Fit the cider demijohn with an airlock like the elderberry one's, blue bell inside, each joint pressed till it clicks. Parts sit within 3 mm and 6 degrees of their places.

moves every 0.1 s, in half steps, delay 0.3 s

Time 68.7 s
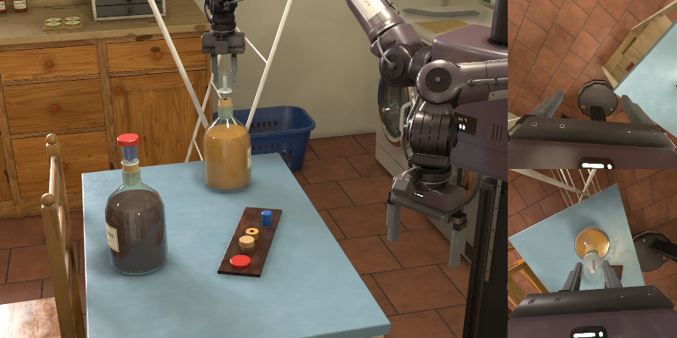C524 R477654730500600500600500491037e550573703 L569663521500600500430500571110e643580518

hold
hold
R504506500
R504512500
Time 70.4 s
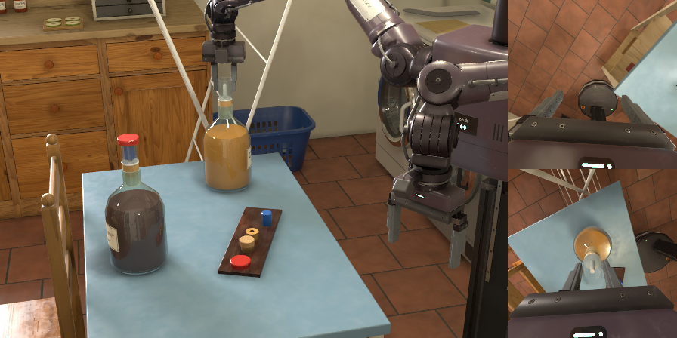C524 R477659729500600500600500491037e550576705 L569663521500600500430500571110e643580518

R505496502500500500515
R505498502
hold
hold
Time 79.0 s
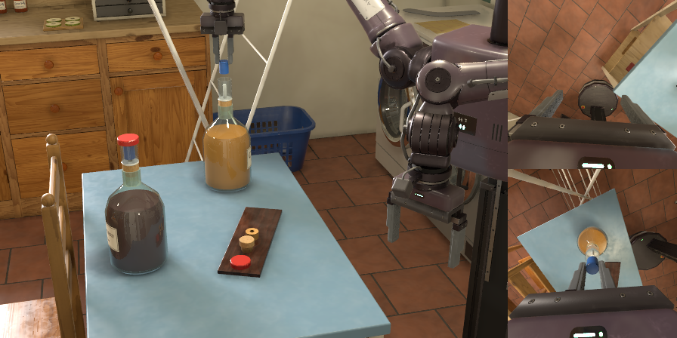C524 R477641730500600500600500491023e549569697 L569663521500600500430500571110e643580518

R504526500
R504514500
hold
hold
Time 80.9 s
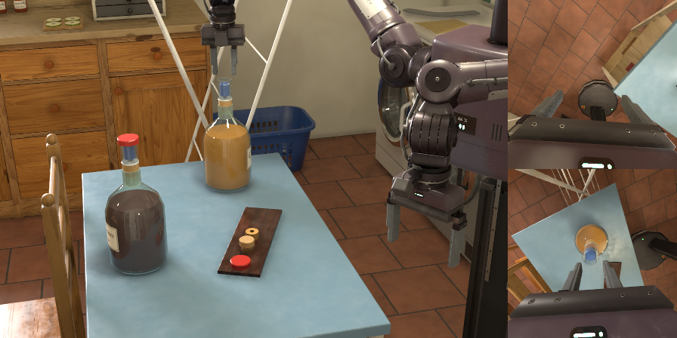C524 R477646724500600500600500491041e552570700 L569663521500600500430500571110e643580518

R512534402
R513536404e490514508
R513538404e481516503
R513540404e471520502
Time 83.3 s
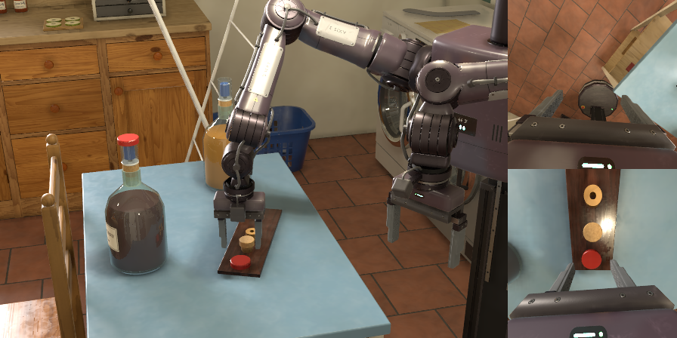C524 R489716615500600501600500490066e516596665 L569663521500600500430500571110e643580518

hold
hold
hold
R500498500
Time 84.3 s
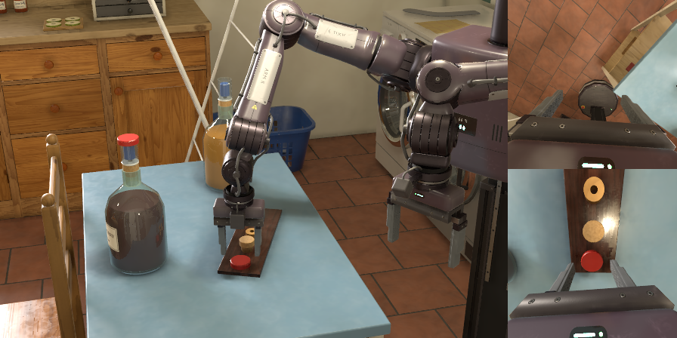C524 R488719615500600500600500490066e515598664 L569663521500600500430500571110e643580518

R501522502
R503512501
hold
hold
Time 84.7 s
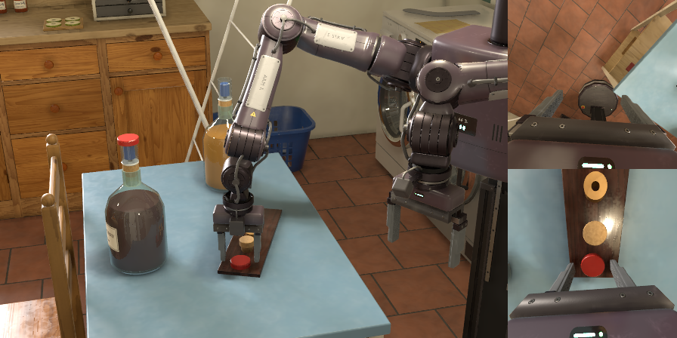C524 R488724615500600500600500490066e514600662 L569663521500600500430500571110e643580518

R503496501498500501460
R503498501500500500460
R503498501500500500460
hold
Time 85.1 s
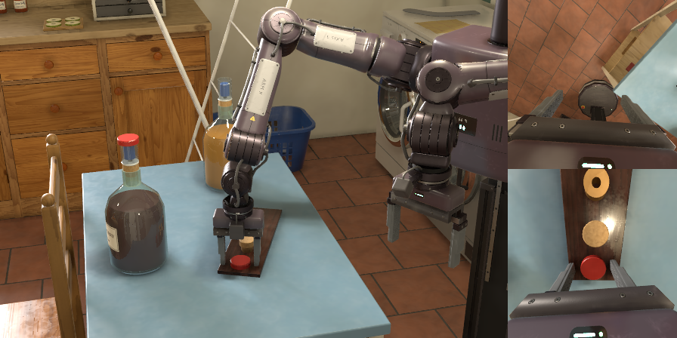C524 R488726615500600500600500490066e514601662 L569663521500600500430500571110e643580518

R503498501500500500460
R503498501500500500490
R503498501500498500490
R503498501500500500490
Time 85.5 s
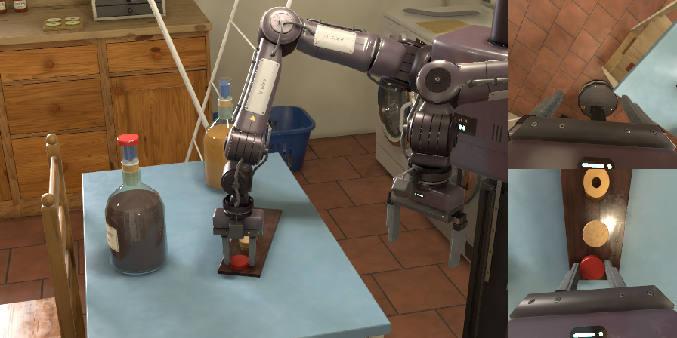C524 R488726615500600500600500490045e514601662 L569663521500600500430500571110e643580518

hold
hold
hold
hold
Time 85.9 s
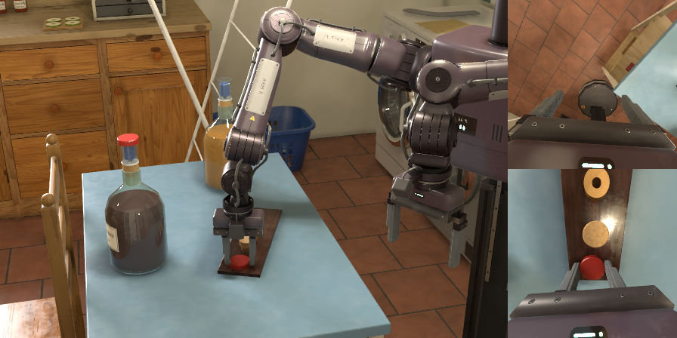C524 R488726615500600500600500491045e514601662 L569663521500600500430500571110e643580518

hold
R503478501
R502456504
R500430513
R500412525
R499406539e527454549
R498410554
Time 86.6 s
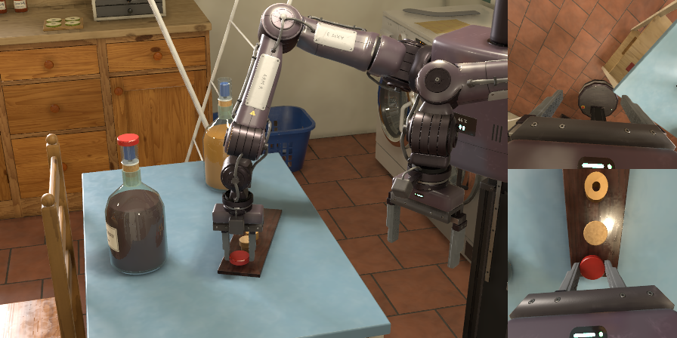C524 R488721616500600500600500491045e515599664 L569663521500600500430500571110e643580518

R495414562
R495418569
R495424574503500501500
R495428578
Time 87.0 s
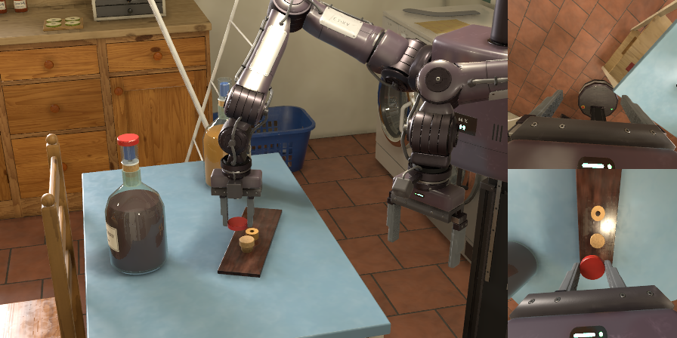C524 R487702624500600499600500491045e521590678 L569663521500600500430500571110e643580518

R497430582
R494432585
R493436588e549470530
R494438590e554448511
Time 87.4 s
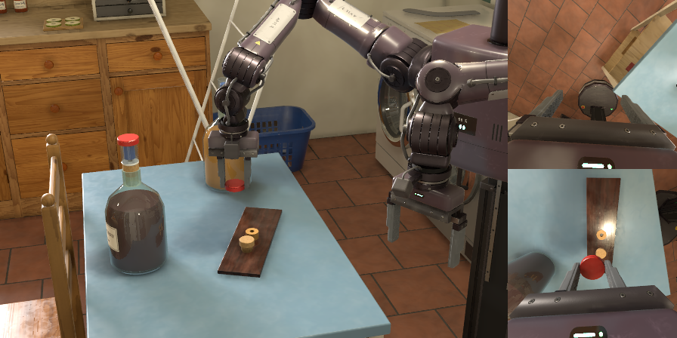C524 R485685640500600499600500491045e530587694 L569663521500600500430500571110e643580518

R494440590e553448505
R494442590e546462505
R493444591500500500500e539472504
R494446592
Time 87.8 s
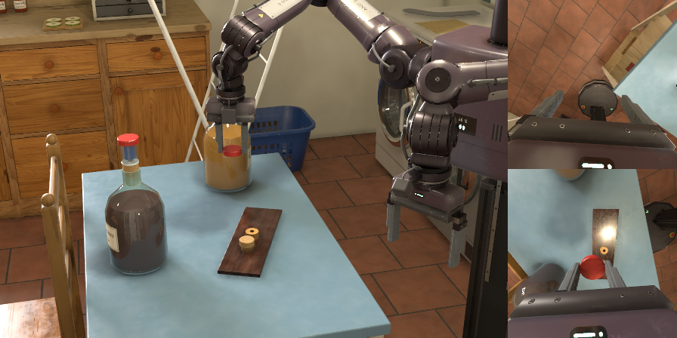C524 R484671658500600500600500491045e542580702 L569663521500600500430500571110e643580518

R495448594
R495450594
R494452592
R494454592
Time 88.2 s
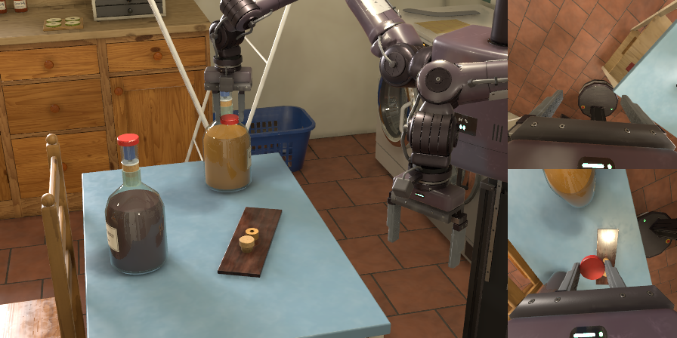C524 R482659679500600499600500491045e552573704 L569663521500600500430500571110e643580518

R493456595
R494460597
R494468597
R495474594
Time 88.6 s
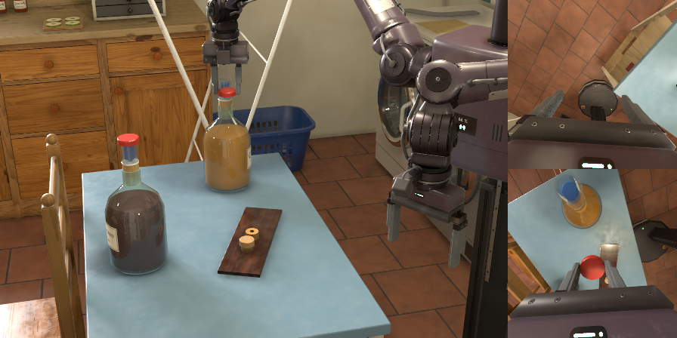C524 R480649700500600499600500491045e556568702 L569663521500600500430500571110e643580518

R496490580
R498504558
R499512532
R502512512
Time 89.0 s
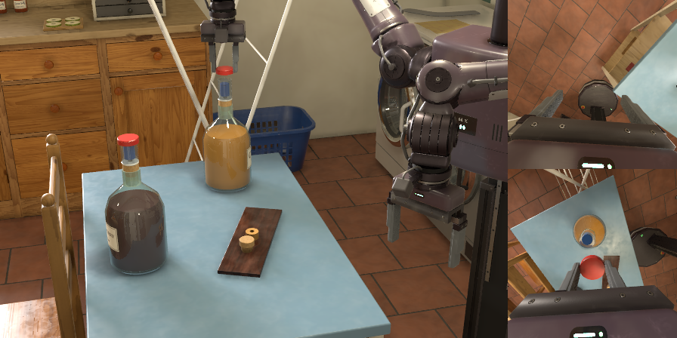C524 R478642721500600499600500491045e552567697 L569663521500600500430500571110e643580518

hold
hold
R504498498
hold
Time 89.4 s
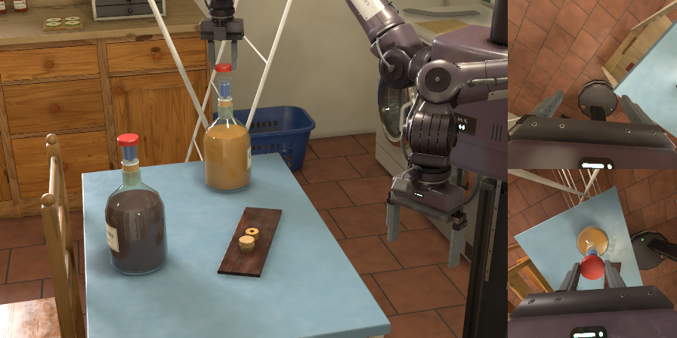C524 R477644730500600500600500491045e549570698 L569663521500600500430500571110e643580518

hold
hold
R504498500
R506498499
hold
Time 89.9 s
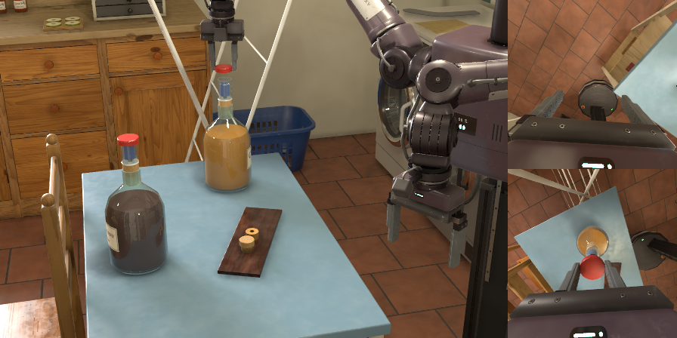C524 R477644730500600500600500491045e549570698 L569663521500600500430500571110e643580518

hold
hold
R504512500
R504524500
R503526501
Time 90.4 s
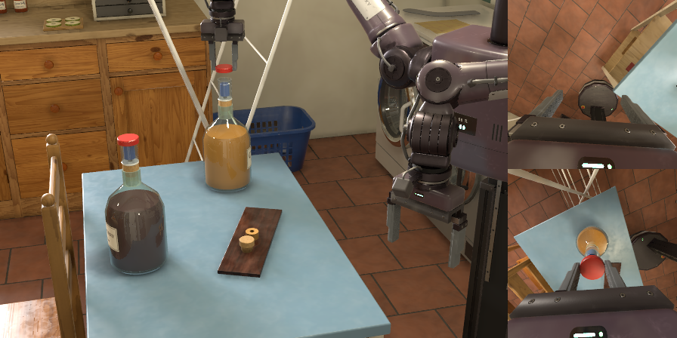C524 R477644729500600500600500491045e549570698 L569663521500600500430500571110e643580518

R503524501
R504520498
R504514500
R504506500
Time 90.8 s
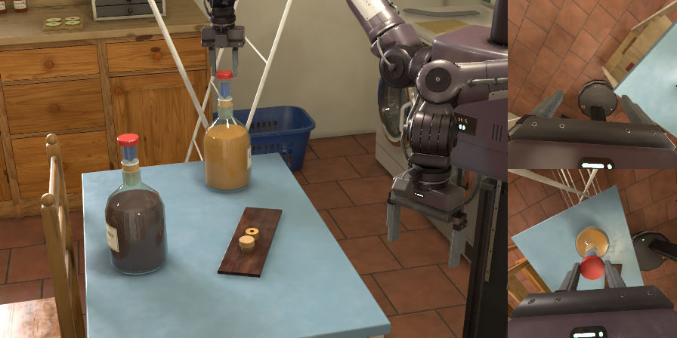C524 R477649730500600500600500491045e550571700 L569663521500600500430500571110e643580518

hold
hold
R504504500
R504510500
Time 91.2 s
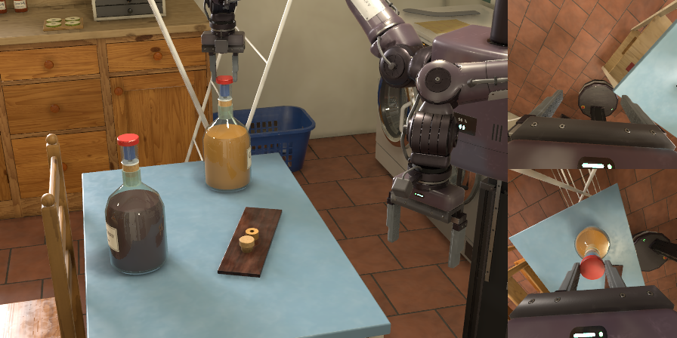C524 R477652729500600500600500491045e550573702 L569663521500600500430500571110e643580518

R504516500
R504520500
R503526501
R503530501
R504530500
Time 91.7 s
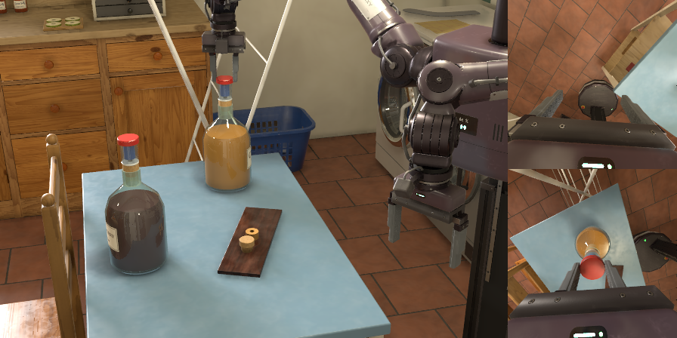C524 R477652729499600500600501491045e550573703 L570663521500600500430500571110e643580518

hold
hold
R503518501
R504508500
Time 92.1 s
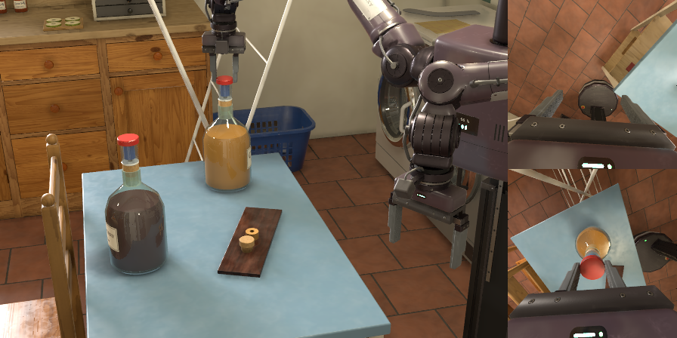C524 R477652729498600501600502491045e550574703 L570663521500600500430500571110e643580518

R504500500
R504494500
hold
R506492499
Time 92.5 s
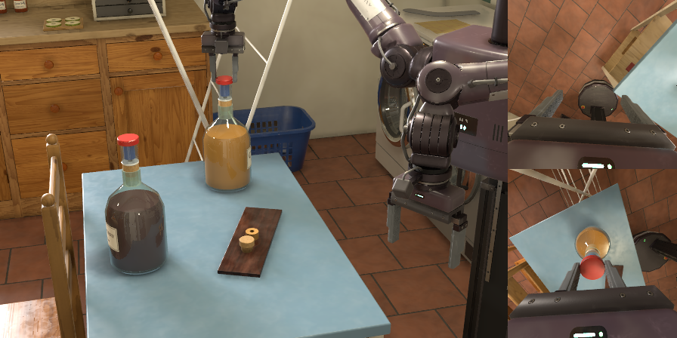C524 R477652729500600500600500491045e550573702 L569663521500600500430500571110e643580518

hold
hold
R504496500500500500516
R504498500
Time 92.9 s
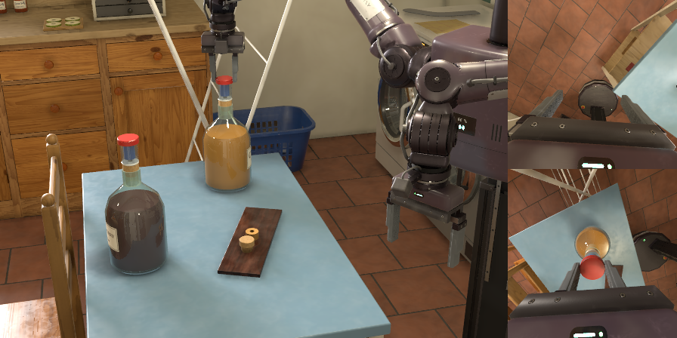C524 R477652729500600500600500491045e550573702 L569663521500600500430500571110e643580518

hold
hold
hold
hold
R504500500
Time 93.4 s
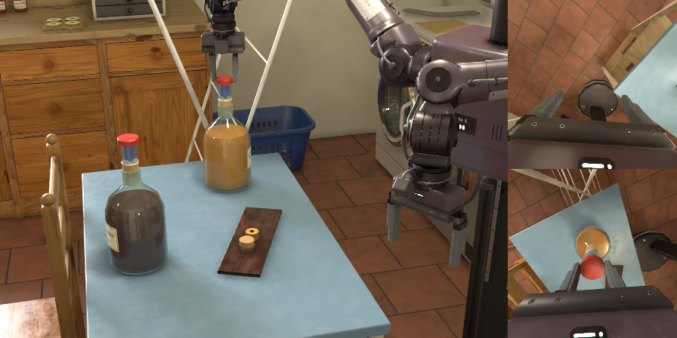C524 R477652729500600500600500491051e550573702 L569663521500600500430500571110e643580518

hold
hold
hold
R504482500
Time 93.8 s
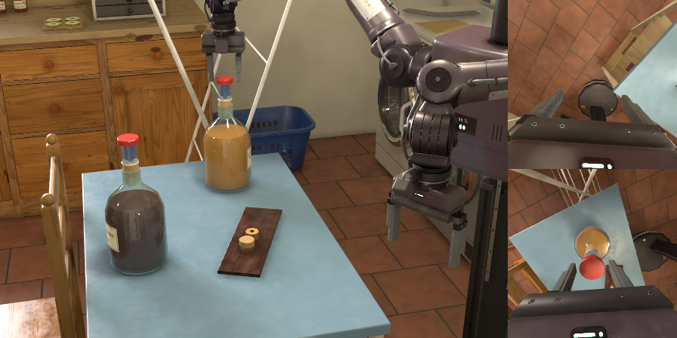C524 R477652729500600500600500491061e550573702 L569663521500600500430500571110e643580518

R504464500
R509444495
R519430489
R544434480
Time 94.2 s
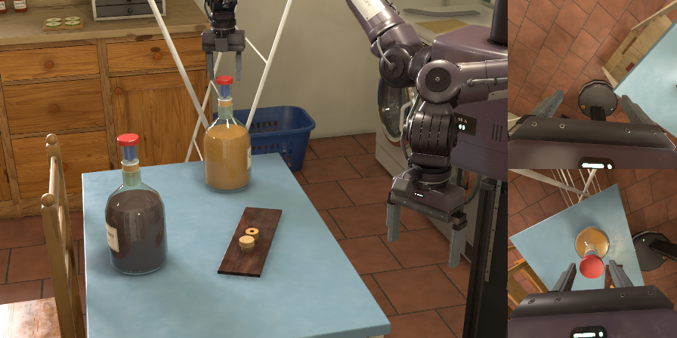C524 R477650730500600500600500491061e550573702 L569663521500600500430500571110e643580518

R564450472
R571472468
R570490469e566492525
R553498476e550508532
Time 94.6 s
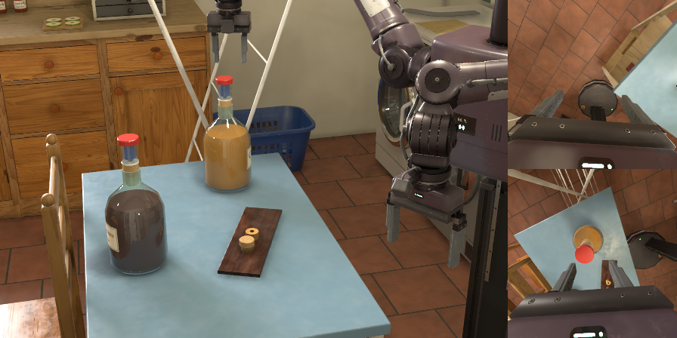C524 R485636725500600500600500491061e559564698 L569663521500600500430500571110e643580518

R534498484e530514529
R518500490e510510515
hold
hold
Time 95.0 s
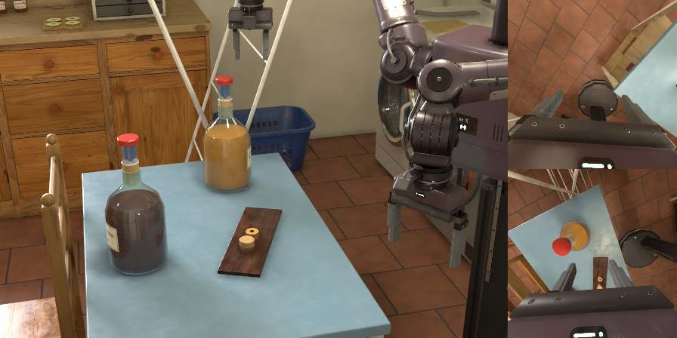C524 R496634720499600500600501491061e570564703 L570663521500600500430500571110e643580518

R504496500
hold
hold
hold
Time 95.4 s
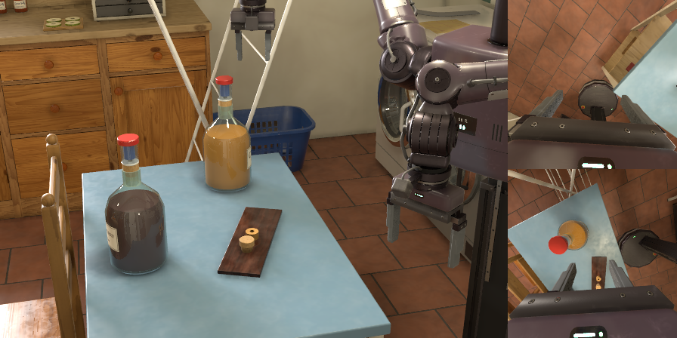C524 R497635719500600500600500491061e572565705 L569663521500600500430500571110e643580518

hold
hold
hold
hold
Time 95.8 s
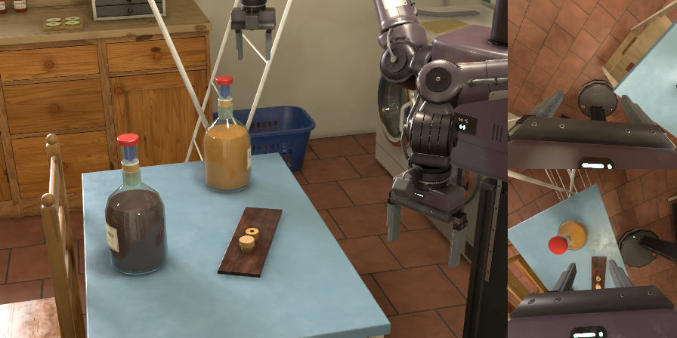C524 R497635719500600500600500491061e572565705 L569663521500600500430500571110e643580518

hold
hold
hold
hold
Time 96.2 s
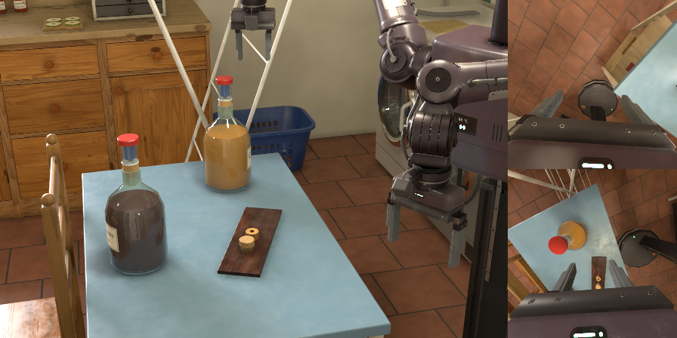C524 R497635719500600500600500491061e572565705 L569663521500600500430500571110e643580518

done
